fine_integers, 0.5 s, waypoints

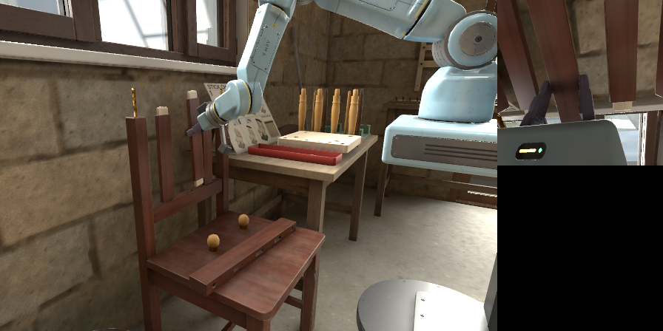R 671 237 770, 86 0 -51, -4 100 -6, 43. Camera 115 872 892, 49 -83 -25, -86 -51 1
67118,23654,76971,-722,21044,-379,4277

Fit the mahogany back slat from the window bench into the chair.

70271,23676,76161,-38,20974,-39,3365
